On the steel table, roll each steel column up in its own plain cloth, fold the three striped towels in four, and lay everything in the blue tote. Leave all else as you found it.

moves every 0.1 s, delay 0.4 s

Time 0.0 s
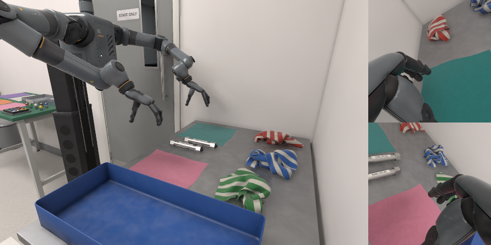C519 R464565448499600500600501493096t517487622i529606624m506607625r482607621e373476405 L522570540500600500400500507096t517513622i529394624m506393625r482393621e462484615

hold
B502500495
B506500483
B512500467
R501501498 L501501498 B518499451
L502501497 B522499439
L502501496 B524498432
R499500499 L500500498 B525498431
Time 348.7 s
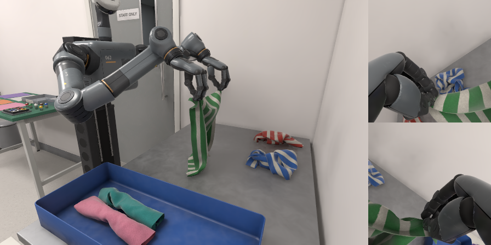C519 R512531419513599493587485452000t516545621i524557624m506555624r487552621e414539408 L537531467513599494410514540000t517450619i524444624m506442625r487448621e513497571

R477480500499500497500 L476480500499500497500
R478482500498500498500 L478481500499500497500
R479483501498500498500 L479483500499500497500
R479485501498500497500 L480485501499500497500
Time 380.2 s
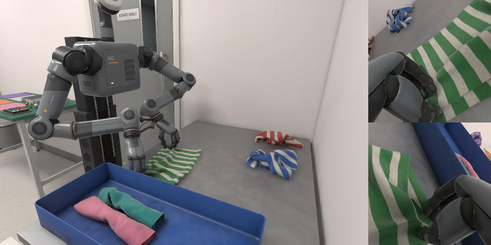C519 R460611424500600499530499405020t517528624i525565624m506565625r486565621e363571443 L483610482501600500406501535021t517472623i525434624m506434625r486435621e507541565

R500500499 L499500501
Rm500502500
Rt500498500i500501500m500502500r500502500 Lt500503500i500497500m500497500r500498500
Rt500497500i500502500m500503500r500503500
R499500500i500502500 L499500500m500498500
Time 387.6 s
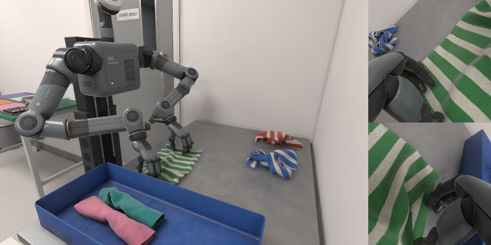C519 R467609414477597490581513444055t517511624i527582625m506583625r484582621e369561421 L498610472501600499416502555044t517483624i526423624m506423625r485423621e511533565

R499482500
R499483500
R500491500 Lt500500501
hold
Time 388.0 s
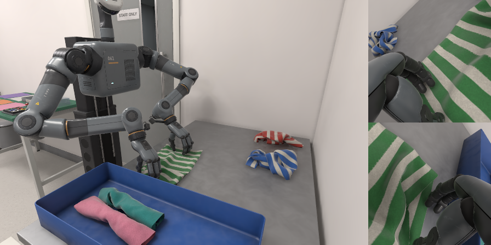C519 R467608414477597490581513444055t517511624i527582625m506583625r484582621e369561421 L498611472502600499416502555045t517484623i526423624m506423625r485423621e511533565

Lt499500501
hold
R502501505
R507503514
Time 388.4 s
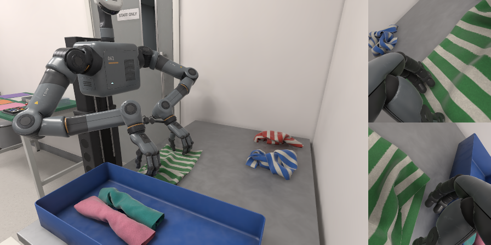C519 R467602414478597490581513444055t517511624i527582625m506583625r484582621e369560420 L498611472502600499416502555044t517484623i526423624m506423625r485423621e511533565

R510504518
R510505516
R506506510 L500502500
R503507505 L500502500t500500499
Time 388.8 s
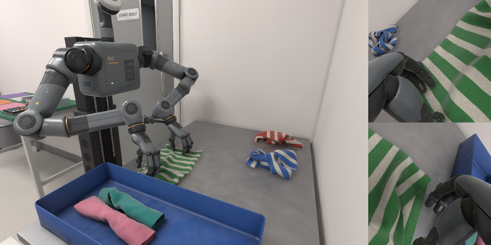C519 R468603417477597490581513443055t517511624i527582625m506583625r484582621e371561421 L497610472502600499416502555044t517484624i526423624m506423625r485423621e511533565

R501508502
R501508501e500499499
R501509501 L500502500
R501510500 L500502500
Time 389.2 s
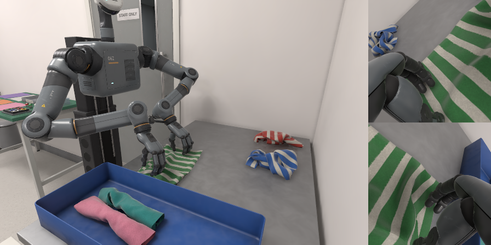C519 R471605422477597490581513443055t517511624i527582625m506583625r484582621e374563423 L497611472501600499416501555044t516484624i526423624m506423625r485423621e511533565

R500509500 Lt501499501
hold
hold
hold
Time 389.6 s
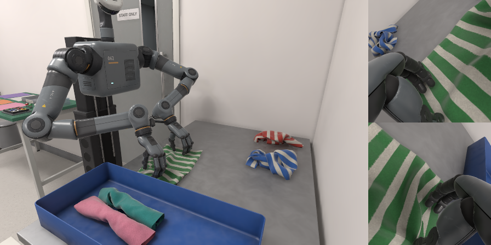C519 R472608422477597490581513443055t517511624i527582625m506583625r484582621e374563423 L497611472502600499416502555045t516484623i526423624m506423625r485423621e511533565

hold
R498501496
R496501492
R495500490
R495500490
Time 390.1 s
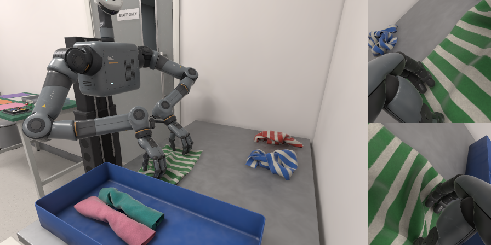C519 R471610422478597490581513443055t517511624i527582625m506583625r484582621e374564423 L497611472501600500416501555044t516484624i526423624m506423625r485423621e511533565

R496501491i500501501
R496501492
R496501492
R497501493i500501500
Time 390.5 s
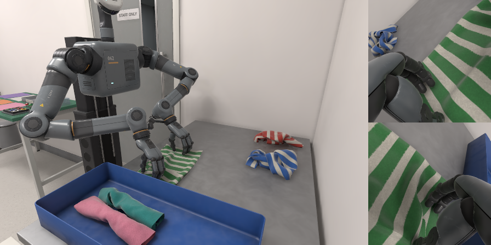C519 R470610419477597490581513444055t517511624i527582625m506583625r484582621e372563422 L497611472501600500416501555044t517483624i526423624m506423625r485423621e511533565

R498501495 Lt501500500
R498502496
R498501497
R498500497
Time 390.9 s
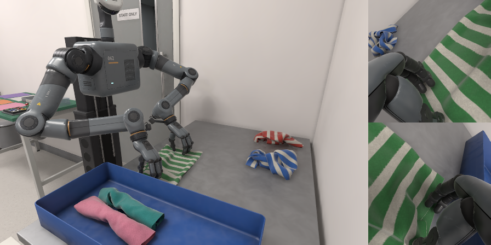C519 R468610415478597490582513444055t517511624i527582625m506583625r484582621e370561421 L497611472501600499416501555044t517483624i526423624m506423625r485423621e511533565

R499496498
R500490499i500501500
R501483500i500500499
R500479500 Lt501500499
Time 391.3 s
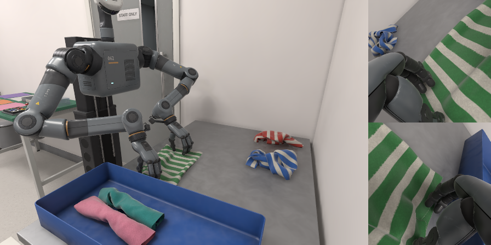C519 R467610414478597490582513444055t517511624i527583625m506583625r484582621e369560421 L497611472501600499416501555044t517483624i526423624m506423625r485423621e511533565

R500485500i500499500
hold
hold
Lt500500501
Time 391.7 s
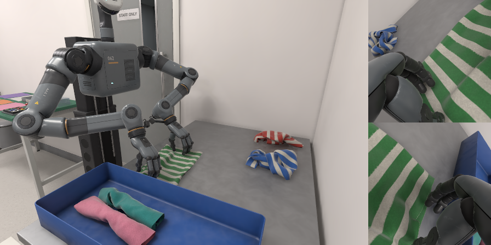C519 R467603414478597490581513443055t517511624i527583624m506583625r484582621e369560420 L497611472501600500417501555044t517483624i526423624m506423625r485423621e511533565

R501500501t500498500i500502500m500502500r500502500 L500500501
R501496503501495498500 L501492501
R501492505502490496500t500497500i500503500m500503500r500503500e488490494 L502482501
R500491506502488495500 L502477501
R501493506502488495500t500497500i500503500m500503500r500503500 L502477503
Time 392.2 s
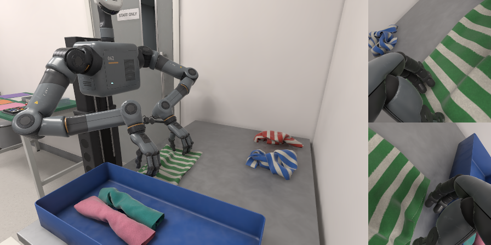C519 R467602414477597490581513443055t517511624i527582625m506583625r484582621e369560420 L497611472502600499417502555044t517484623i526423624m506423625r485423621e511533565

R503496507502487496500 L505480504500501500500
R504497508502485497500t500497500i500503500m500502500r500503500 L508482504500503500500e505483509
R505498508502484497500 L511484504500504501500
R505499509502485498500t500498500i500502500m500502500r500502500 L514484505500504501500
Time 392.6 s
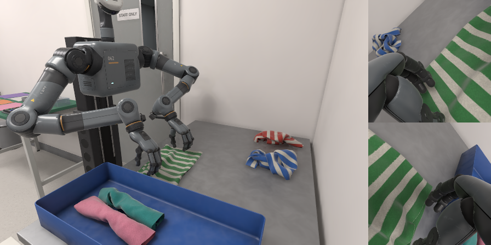C519 R468599416484598490589510456060t517508624i527585625m506586625r484585621e364556418 L498603473502600499416502555044t517484624i526423624m506423625r485423621e512529567

R504499510502485498500 L516485506500504500500
R505498510502484498500t500498500i500502500m500502500r500502500 L518485507501504500500
R505499510502484498500 L520486508501504500500
R506499510502485498500t500497500i500502500m500502500r500502500 L521487507500504500500
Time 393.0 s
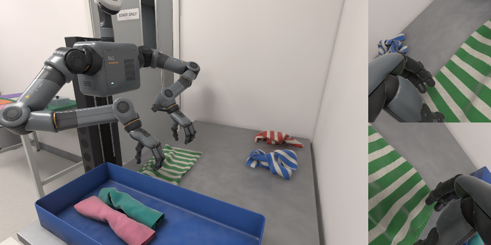C519 R470598419490599490596507475065t517506624i527588625m506588625r484588621e362552416 L501596474501600499418501558044t517484624i526423624m506423625r485423621e514524571

R506499511502485498500 L522488507500503501500
R506499511502485498500t500497500i500502500m500503500r500502500 L521488507500503501500
R507500510502484497500 L520490506500504500500e499482511
R507500510502484498500 L519491505500504500500e499485507
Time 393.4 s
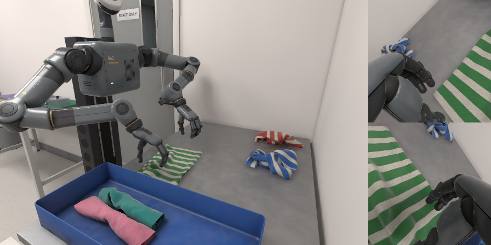C519 R472597423495600491600505498069t517504624i527590625m506590625r484590621e362549413 L509590477501600500422501563044t517484624i526423624m506423625r485423621e514517577

R506500510502485499500 L519491504501504500500
R507501511502485500500 L518491503500504500500
R508501512501485500500 L519492503500504500500
R509501513501484500500 L519493503500503500500
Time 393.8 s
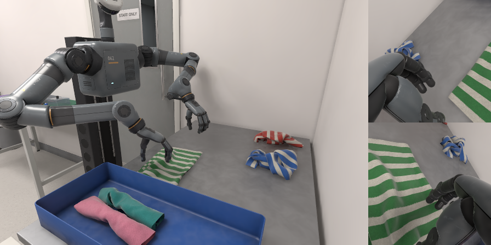C519 R475597428500600493598501521074t517501624i528592625m506592625r483592621e364545409 L518585480500600500426500567044t517484624i526423624m506423625r485423621e513510583

R509502513501484500500 L519493503500503500500
R509502514502485501500 L519493502500504500500
R508503513502485501500 L519494502500504500500
R509503512501485500500 L518494502500504500500
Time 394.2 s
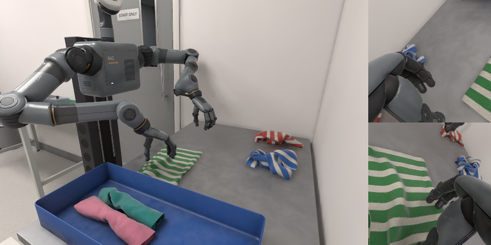C519 R478597433502600496590500543075t517501624i528592625m506593625r483592621e370542405 L526582482500600500430500571044t517484624i526423624m506423625r485423621e513505586

R508503511501485500500 L516495501500504500500
R507503510501484501500 L515495501500504500500
R506504509501484501500 L512496501500504499500
R505504507502485500500 L510496501499503499500
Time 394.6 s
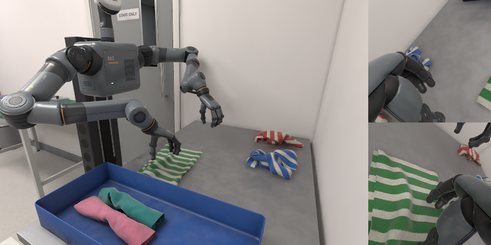C519 R482598439502600498578500563075t517501624i528592625m506593625r483592621e378542403 L534579483500600500434500575044t517484624i526423624m506423625r485423621e512502588

R504505505501489500500 L508497501
R503506504500492500500 L507497500500501500500
R502508504500493500500 L505498499
R502509504500493500500 L504498499
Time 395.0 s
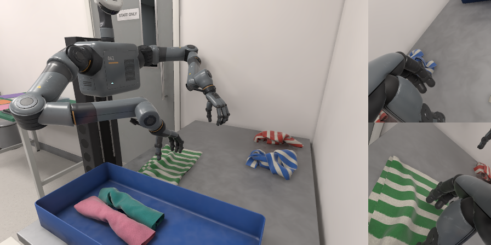C519 R485600444501600501559499581075t517501624i528592625m506593625r483592621e388543402 L541577484500600500439500580044t517484624i526423624m506423625r485423621e512500588

R502510502500493500500 L503498500
R501510501500494500500 L502498500
R500506501500496500500
hold
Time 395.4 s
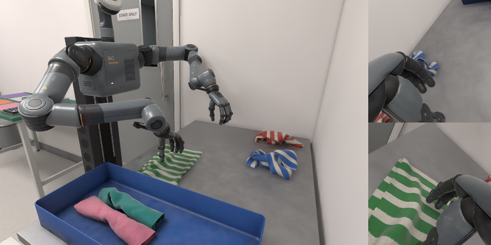C519 R487603445501600501549498587075t517501624i528592625m506593625r483592621e392544403 L544576484500600500440500580044t517484624i526423624m506423625r485423621e512499588

R500500500 L500500500
hold
hold
R501503499
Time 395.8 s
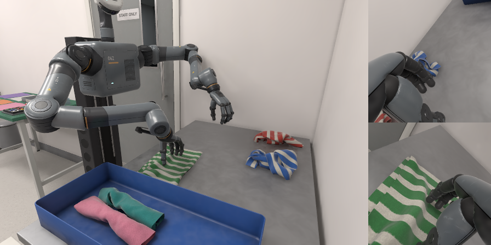C519 R487607446501600502541498591075t517501624i528592625m506593625r483592621e395545404 L545575484500600500440500580044t517484624i526423624m506423625r485423621e512499588

R502507499
R503508499
R503508498
R503508498
R502508499
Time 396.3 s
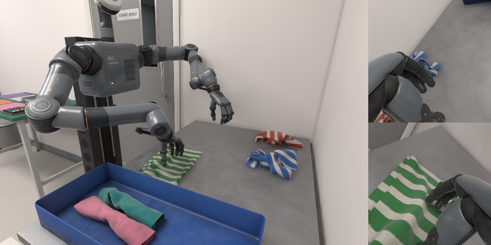C519 R487608446501600502541498591075t517501624i528592625m506593625r483592621e395546404 L545575484500600500440500580044t517484624i526423624m506423625r485423621e512499588

R501505500
R500504500t500504500i500499500m500499500r500496500
Rt500511501i500495501m500497500r500495500
Rt500517501i499492501m500495500
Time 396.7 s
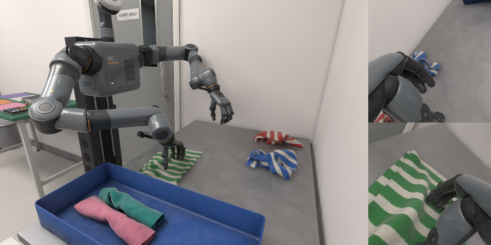C519 R489611445501600502541498591076t517500624i528592625m506593625r483592621e396547405 L545575484500600500440500580044t517484624i526423624m506423625r485423621e512499588

Rt500515501i500493500
Rt500509500i500497500m500498500r500498500
Rt500504499i500500499m500499499r500497500
Rt501502499i500500499m500498499r500496500
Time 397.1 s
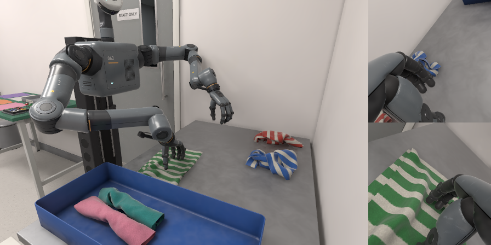C519 R489611445501600501541499591072t517502624i527589626m506591625r484588621e397547405 L545575484500600500440500580044t517484624i526423624m506423625r485423621e512499588

Rt501501500m500498500r500495500
Rt501502500i500498500m500497501r500495500
Rr500496500
Rt500502500i500499500m500498500
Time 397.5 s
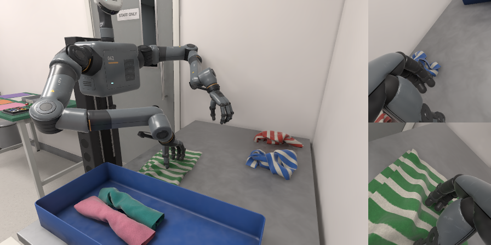C519 R489611445501600500541499591061t516509624i527585625m506587624r484585621e397547405 L545575484500600500440500580044t517484624i526423624m506423625r485423621e512499588

R499504500r500498500
hold
Rt501501500
Rt501499500i500502500m500501500r500503500
Rt501497500i500505500m500504500r499508500
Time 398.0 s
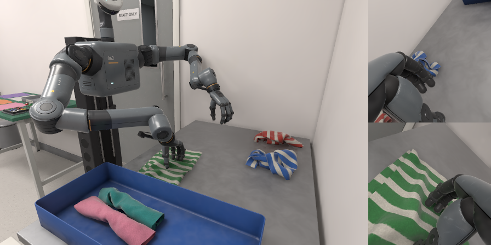C519 R489611445501600501541499591059t516508624i527583625m506585625r485579621e397547405 L545575484500600500440500580044t517484624i526423624m506423625r485423621e512499588

Rt500495500i501506500m500505500r499511500
Rm500505500
Rt500495500m500504500
Ri500501500m500503500
Rt501497500
Rt501501500i500499500r500497500
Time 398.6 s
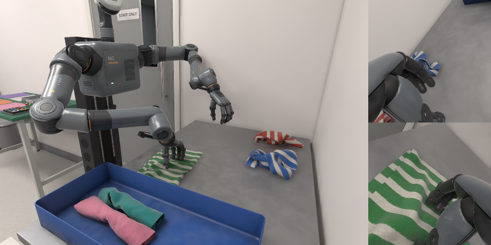C519 R489611445501600501541499591066t516506624i527588625m506588624r484588621e397547405 L545575484500600500440500580044t517484624i526423624m506423625r485423621e512499588

Rt501510500i500494500m500497500r501494500
Rt501520500i499489500m500494500
Rt502528498i499486500m500491500
Rt502527497i499487499m500491499r500496500
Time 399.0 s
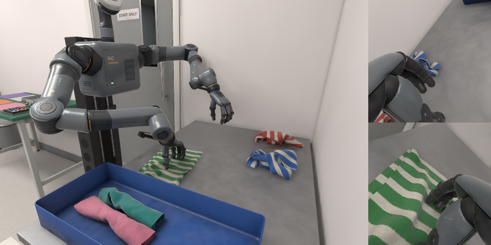C519 R489611445501600501541499591071t516503623i527590625m506591624r484590621e397547405 L545575484500600500440500580044t517484624i526423624m506423625r485423621e512499588

Rt502516497i499490499m500491499r501492500
Rt500505499i499493499m500491500r501488500
Rt500498501r501489500
Rt499495501i500498500r501492500
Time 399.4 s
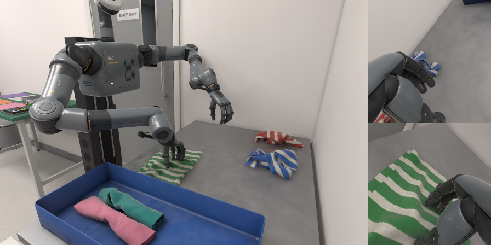C519 R489611445501600501541499591050t516516624i527580625m506586624r484584621e397547405 L545575484500600500440500580044t517484624i526423624m506423625r485423621e512499588

Rt499495501m500497500r500495500
Rt499494502i500502501m500499501r500499500
Rt499488502i501507501m500504501r499507500
Rt499483502i501512501m500509501r499512500
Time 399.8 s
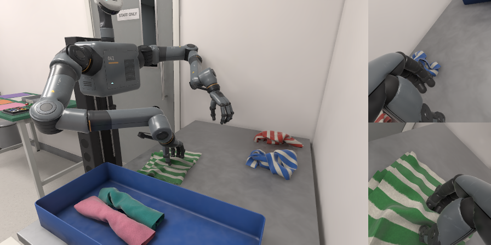C519 R489612445501600502541498591025t518531621i526570624m506575624r485573621e397547405 L545575484500600500440500580044t517484624i526423624m506423625r485423621e512499588

Rt500483501i501512500m500509500r499512500
Rt500484501m500508500
Rt500487500r500504500
Rt500489500m500501500
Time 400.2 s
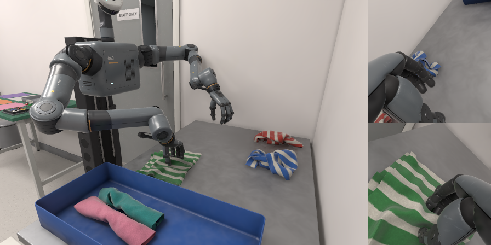C519 R489611445501600501541498591033t517525623i526573625m506575625r485573621e397547405 L545575484500600500440500580044t517484624i526423624m506423625r485423621e512499588

Rt500496500i500499500m500499500r500499500
Rt501505500i500498500m500499500r500495500
Rt501517499i499493500m500497499
Rt502529496i499487499m500493499
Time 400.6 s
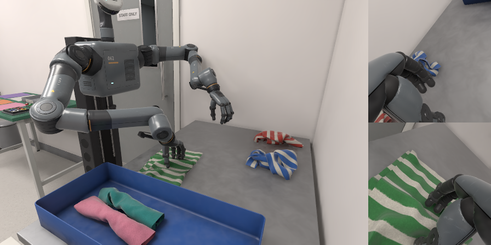C519 R489611445501600501541499591056t517511624i527583624m506584625r484583621e397547405 L545575484500600500440500580044t517484624i526423624m506423625r485423621e512499588

Rt503537492i499482497m500490498
Rt503529493i499484497m500490499r500495500
Rt501511498i499491499m500492500r501492500
Rt499496503i500498501m500495501r501490500
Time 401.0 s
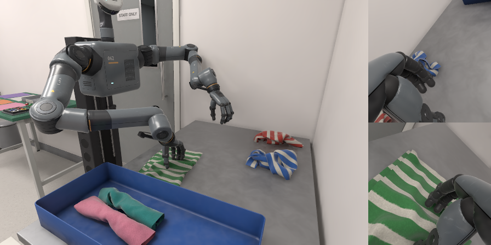C519 R489611445501600501541499591050t516514623i527579624m506582624r485579621e397547405 L545575484500600500440500580044t517484624i526423624m506423625r485423621e512499588

Rt499491504m500497501r501491500
Rt499492503i500501501
Rt499490503i500505501m500501501r500501500
Rt499484503i501510502m500505501r499507500
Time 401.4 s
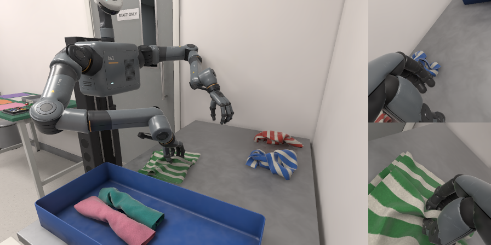C519 R489612445501600501541498591006t519545617i525564622m506572623r485574621e397547405 L545575484500600500440500580044t517484624i526423624m506423625r485423621e512499588

Rt499482503i501512502m500507501r499510500
Rt499482502i501510501m500507501
Rt499485501i501507500
Rt500487501i500505500m500501500
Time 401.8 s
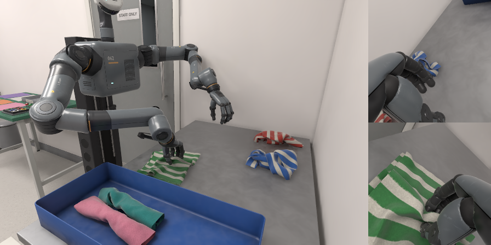C519 R489612445501600502541498591014t518536621i525564623m506569624r486566621e397547405 L545575484500600500440500580044t517484624i526423624m506423625r485423621e512499588

Rt500490500i500501500
Rt500499500r500497499
Rt501510499i500495499m500498499r500495499
Rt502522497i499489499m500495499
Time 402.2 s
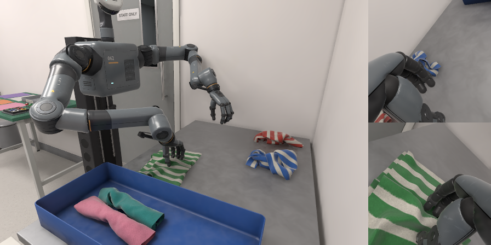C519 R489611445501600501541498591041t516519623i526577625m506577625r485576622e397547405 L545575484500600500440500580044t517484624i526423624m506423625r485423621e512499588

Rt503532492i499484497m500492498
Rt503531490i499484496m500491498r500498500
Rt502519494i499488497m500492499r500495500
Rt500502500i500496499r501494500
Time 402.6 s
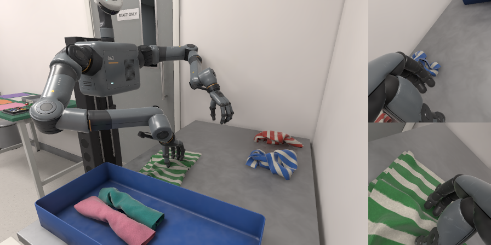C519 R489611445501600501541499591043t516517623i526577625m506576624r485574621e397547405 L545575484500600500440500580044t517484624i526423624m506423625r485423621e512499588

Rt499495503i500499501m500497501r501494500
Rt499494503
Rt499491503i500502501m500501501r500499500
Rt499486504i500505502m500503501r500503500
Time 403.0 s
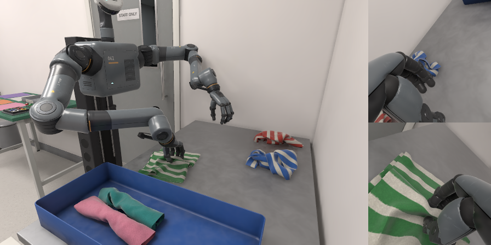C519 R489612445501600501541498591003t519546617i525563622m506567622r485570621e397547405 L545575484500600500440500580044t517484624i526423624m506423625r485423621e512499588

Rt499485503i501507501m500504501r500505500
Rt500486503i501507502m500504502
Rt500488502i501506501m500503501
Rt500496501i500502500m500501500r500497500
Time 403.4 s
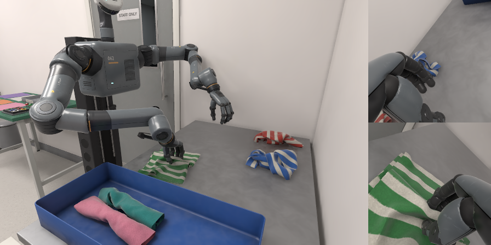C519 R489612445501600502541498591009t517538621i525562623m506565623r486565621e397547405 L545575484500600500440500580044t517484624i526423624m506423625r485423621e512499588

Rt500504500i500498500m500499500r501494500
Rt501510498i500494499m500497499
Rt501515496i499491498m500495498
Rt502521493i499488497m500493498
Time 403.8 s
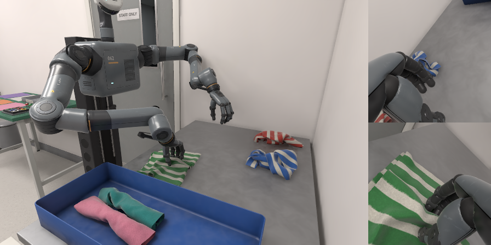C519 R489611445501600501541498591025t517528623i526569625m506569625r485569621e397547405 L545575484500600500440500580044t517484624i526423624m506423625r485423621e512499588

Rt502521492i499488496m500493498r500499500
Rt502514495r500498500
Rt502516493i499489496m500494498r500497500
Rt502515494i499489497
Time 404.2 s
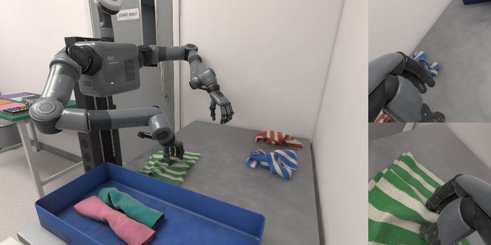C519 R489612445501600501541498591014t517535621i525565624m506566624r486563621e397547405 L545575484500600500440500580044t517484624i526423624m506423625r485423621e512499588

Rt503518492i499487496m500493498r500497500
Rt503519491i499486495m500492498
Rt503520490i499485494r500497500
Rm500491497
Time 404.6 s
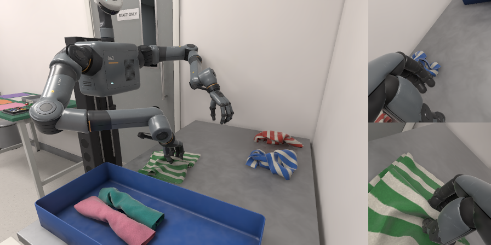C519 R489612445501600502541498591001t518544619i525561623m506563623r486562621e397547405 L545575484500600500440500580044t517484624i526423624m506423625r485423621e512499588

Rt503521490
Ri499484494
Rr500499500
Rm500491497
Rt503521489r500498500
hold
Rt503522489i499483494
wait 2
Rm500490496r500499500
Ri499483493
